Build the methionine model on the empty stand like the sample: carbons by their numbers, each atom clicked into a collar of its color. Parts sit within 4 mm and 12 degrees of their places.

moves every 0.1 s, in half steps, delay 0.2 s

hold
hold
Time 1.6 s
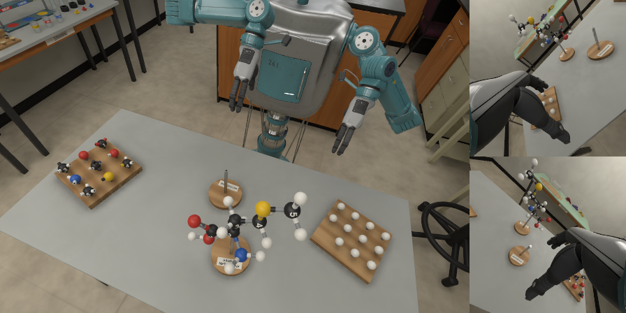C550 R516606402500600500457500410096t515488623i524605624m506606625e464569462 L595630386500600500543500590096t515512623i523394624m506394625e659630414

Li501500500
Li502500500m501500500
Li502500500m502500500
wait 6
Ri501500500
Ri502500500m501500500
Rm502500500
Rm502500500
hold
Ri501500500
hold
hold
B502497503
B506489510
B513477520
B520466529
B525458537
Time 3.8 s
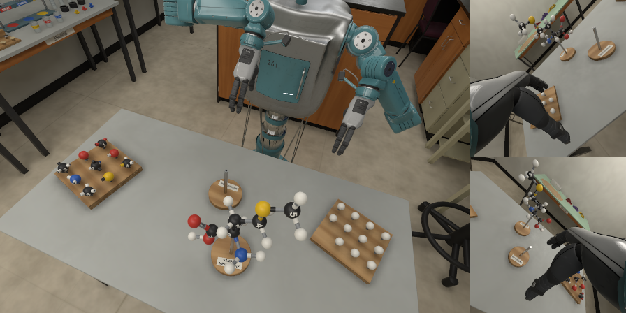C550 R515606400500600500459500409096t515488623i524605624m506606625e463569460 L594630387500600500541500591096t515512623i523394624m506394625e658630415

B529452543
B531448547
B533446549
B532447548
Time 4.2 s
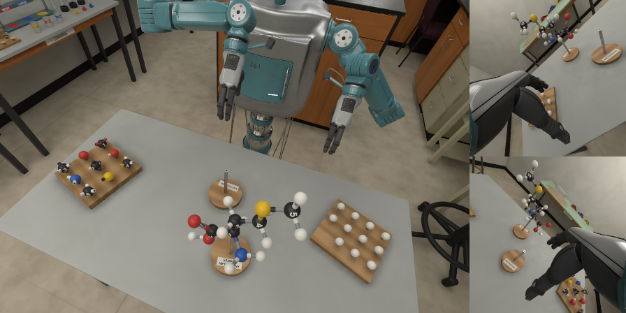C550 R505606392500600500470500405096t515488623i524605624m506606625e448569447 L585630387500600500530500595096t515512623i523394624m506394625e647630423

B530451544
B526457539
B521464533
B516473524
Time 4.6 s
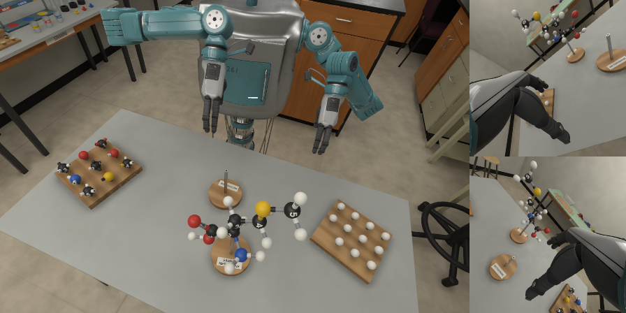C550 R495606380500600500484500401096t515488623i524605624m506606625e431569426 L575630387500600500516500599096t515512623i523394624m506394625e631630431

B509484514
hold
hold
hold
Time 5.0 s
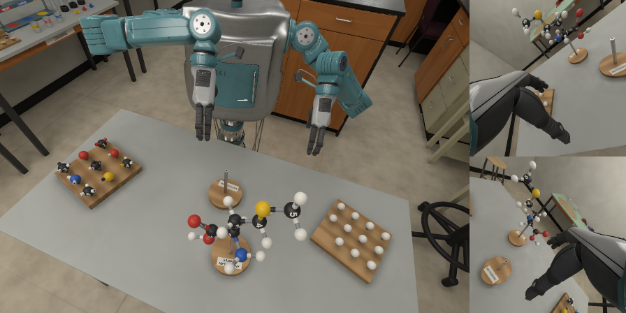C550 R491606374500600500490500400096t515488623i524605624m506606625e423569414 L570630386500600500510500600096t515512623i523394624m506394625e622630434

hold
hold
hold
hold
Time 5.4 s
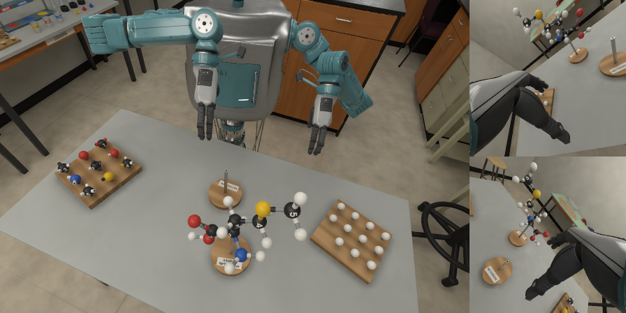C550 R491606374500600500490500401096t515488623i524605624m506606625e423569414 L571630386500600500510500599096t515512623i523394624m506394625e622630434

R502500497504510488500t500503501i500493501m500496500 Lt500497501i501507501m500504500
R503500492509520477500t500509501i500487501m500491500 Lt500491501i501512501m500509500
R502500490511526466500t500511501i500486501m500488500 Lt500489501i500514501m500512500
R506502492512528462500t500512500i500489500m500488500 Lt500488500i500512500m500512500
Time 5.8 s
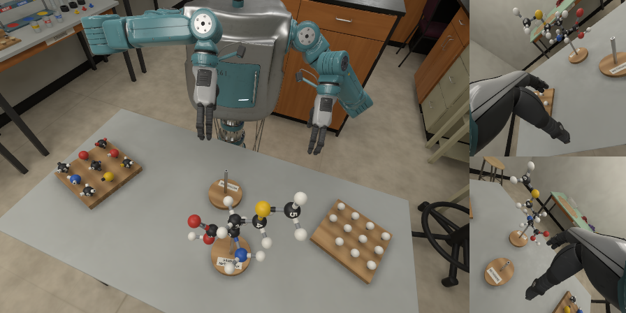C550 R492606374505600502485502401096t515489624i524601625m506604625e422570414 L571630386500600500510500599096t515511624i524399625m506396625e622630434

R507504493512530458500t500511500i500489500m500488500 Lt500489500i500511500m500512500
R509506494514532456500t500512500i500489500m500488500 Lt500488500i500511500m500512500
R511506495515532454500t500513500i500489500m500488500 Lt500487500i500511500m500512500
R511508498516530453500t500512500i500495500m500489500 Lt500488500i500512500m500512500
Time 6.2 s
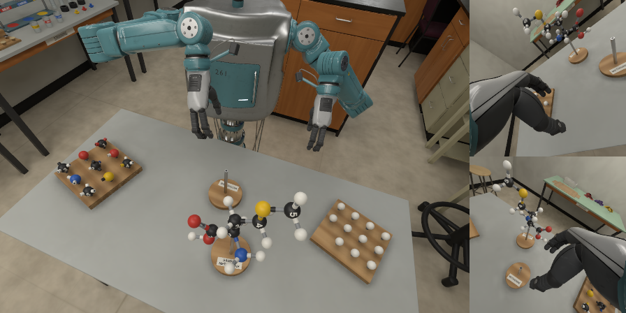C550 R494606372534594506468518407067t515504624i524585626m506589625e419575414 L571630386500600500510500599068t515496624i524415626m506411625e622630434

R510508500517528451500t500504500i500496500m500495500 Lt500489500i500512500m500512500
R510510500517528451500t500503500m500496500 Lt500490500i500513500m500512500
R510508502517528451500t500502500i500497500 Lt500491500i500512500m500512500
R512508504517526451500t501513498i499493499m500493498 L498500499t500490500i500506500m500512500
